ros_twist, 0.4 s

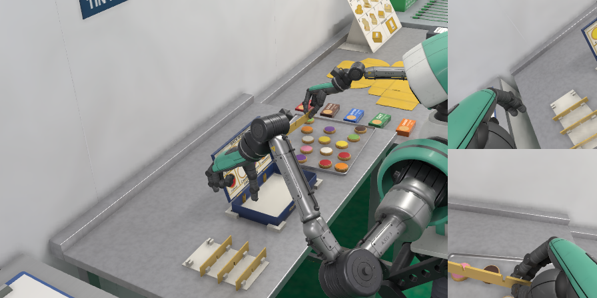R 588 -365 105, 17 48 -86, 97 -22 7, 0, tips 15 39 124, 25 51 125, 6 53 125, -10 43 56, -22 42 51. L 401 416 317, 0 -1 -100, -100 0 0, 78, tips 15 1 124, 24 -90 126, 6 -94 125, -10 -40 66, -21 -39 60. Base. Camera -230 1365 1089, 49 -71 -50, -84 -53 -7

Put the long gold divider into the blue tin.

right_twist: {linear: {x: -0.154, y: 0.142, z: -0.020}, angular: {x: 0.04, y: 0.03, z: 0.13}}
right_gripper: {position: 0.000}
right_thumb: {thumb_x: 0.000, thumb_y: 0.000, thumb_z: 0.000}
right_index: {index_x: 0.000, index_y: 0.000, index_z: 0.000}
right_middle: {middle_x: 0.000, middle_y: 0.000, middle_z: 0.000}
right_ring: {ring_x: 0.000, ring_y: 0.000, ring_z: 0.000}
right_little: {little_x: 0.000, little_y: 0.000, little_z: 0.000}
left_twist: {linear: {x: 0.058, y: -0.205, z: -0.106}, angular: {x: -0.08, y: -0.04, z: 0.00}}
left_gripper: {position: 0.043}
left_thumb: {thumb_x: 0.000, thumb_y: -0.039, thumb_z: -0.001}
left_index: {index_x: -0.001, index_y: 0.039, index_z: 0.000}
left_middle: {middle_x: 0.000, middle_y: 0.040, middle_z: 0.000}
left_ring: {ring_x: 0.000, ring_y: 0.000, ring_z: 0.000}
left_little: {little_x: 0.000, little_y: 0.000, little_z: 0.000}
cmd_vel: {linear: {x: 0.000, y: 0.000}, angular: {z: 0.000}}
